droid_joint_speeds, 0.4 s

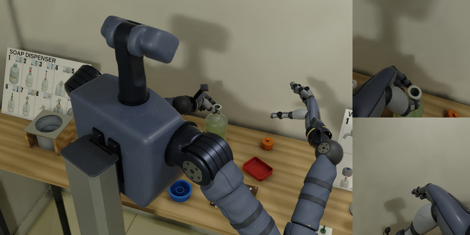R joints 2 45 14 120 118 -47 15, 456 -214 1345, 2 98 -18, 92 5 40, 96, tips 15 -12 123, 21 106 124, 4 106 125, -13 107 122, -28 104 102. L joints 21 29 -44 105 -13 -65 121, 600 141 1044, 59 -46 -67, -64 -77 -3, 13, tips 15 -26 125, 15 -64 126, 6 -44 66, -10 -42 58, -22 -41 53. Torso joints 895. Base. Camera -577 -716 2201, 57 52 -64, 67 -74 -1

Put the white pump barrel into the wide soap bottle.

[0.00, 0.00, 0.00, 0.00, 0.00, 0.00, 0.00, 0.00, 0.000, 0.000, 0.000, 0.000, 0.000, 0.000, 0.000, 0.000, 0.000, 0.000, 0.000, 0.000, 0.000, 0.000, 0.000, 0.00, 0.00, 0.01, 0.02, 0.01, -0.02, -0.01, 0.75, -0.001, 0.021, 0.000, 0.000, -0.029, 0.000, 0.000, 0.000, 0.004, 0.001, -0.001, 0.004, 0.000, 0.000, 0.000, 0.000, 0.000, 0.000, 0.000]
